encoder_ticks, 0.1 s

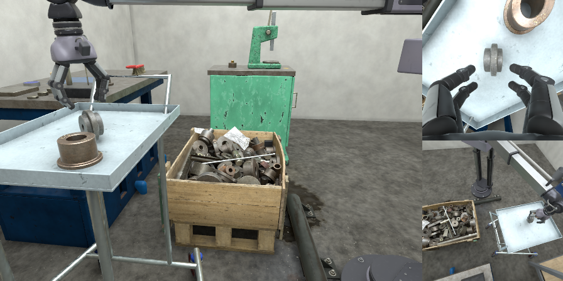R joints -62 311 311 -1 -92 -35, 570 962 721, 0 -4 -100, -12 99 -4, 60, tips 18 -38 146, 18 38 147, -18 38 147, -18 -38 147. Torso joints 827. Camera -153 1117 868, 74 -57 -36, -61 -79 -1
1345,311,311,2036,1000,1650,60,18,-38,146,18,38,147,-18,38,147,-18,-38,147,827

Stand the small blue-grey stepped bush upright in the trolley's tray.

1346,308,308,2052,1013,1659,66,18,-44,147,18,44,147,-18,43,147,-18,-44,147,827
